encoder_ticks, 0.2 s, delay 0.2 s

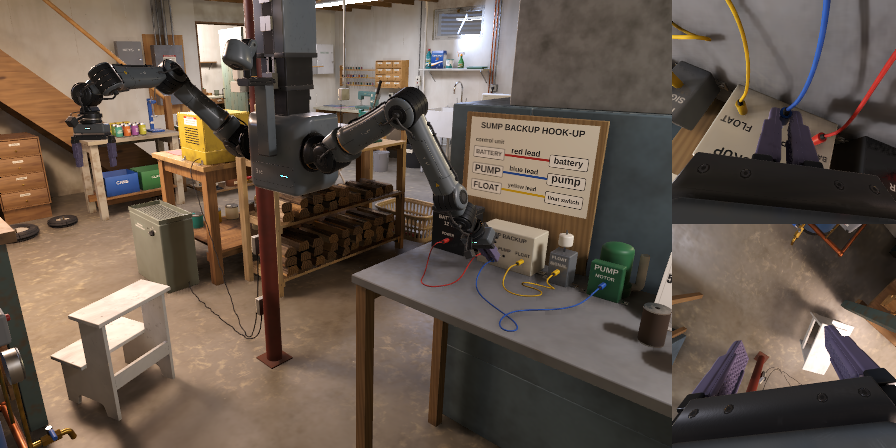R joints 142 17 -144 70 -75 57 -96, 581 -264 358, 5 5 -100, 69 -72 0, 94. L joints -9 124 -99 109 -21 -1 -94, -201 709 62, -62 22 -75, -6 -97 -24, 13. Torso joints 612. Base. Camera 1192 1329 653, -70 -65 -31, -68 73 -1
3660,2245,410,2842,1198,2691,956,94,1943,3463,922,3288,1807,2040,978,13,612,0,0,2048

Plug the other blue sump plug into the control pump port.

3660,2245,410,2842,1198,2691,956,94,1948,3441,876,3267,1848,2034,967,0,612,0,0,2048
